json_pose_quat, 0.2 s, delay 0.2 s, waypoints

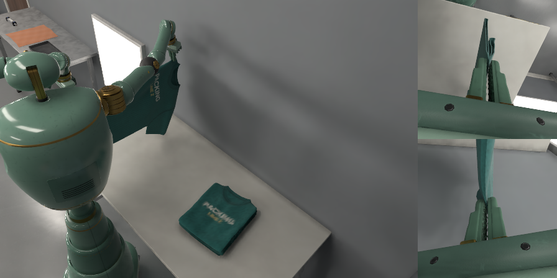R 419 -750 524, 12 -22 -97, 89 46 1, 4. L 312 -133 523, 1 0 -100, 99 17 1, 5. Base. Camera -1081 80 1496, 59 -44 -68, -56 -83 5
{"right": {"position": [0.419, -0.750, 0.524], "rotation": [0.108, 0.516, 0.847, -0.062], "gripper": 0.004}, "left": {"position": [0.312, -0.133, 0.523], "rotation": [0.005, 0.644, 0.765, 0.003], "gripper": 0.005}, "base": [0.000, 0.000, 0.000]}

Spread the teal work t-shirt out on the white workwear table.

{"right": {"position": [0.419, -0.750, 0.556], "rotation": [0.107, 0.513, 0.850, -0.063], "gripper": 0.006}, "left": {"position": [0.312, -0.134, 0.556], "rotation": [0.004, 0.643, 0.766, 0.002], "gripper": 0.006}, "base": [0.000, 0.000, 0.001]}
